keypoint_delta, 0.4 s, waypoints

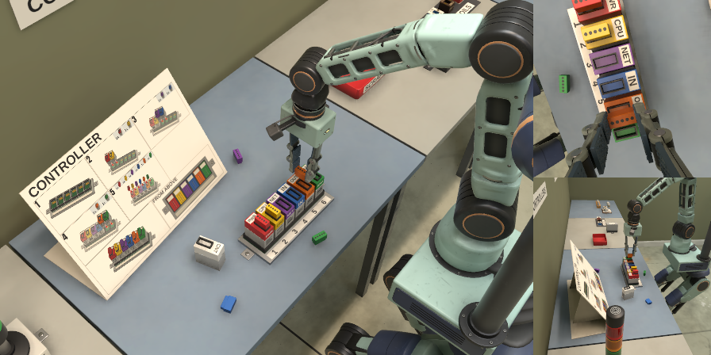R 83 1025 835, -1 100 0, -76 -1 65, 30. Base. Camera 1167, 0 79 62, 100 0 0

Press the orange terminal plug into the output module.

R506501501479500520525500480
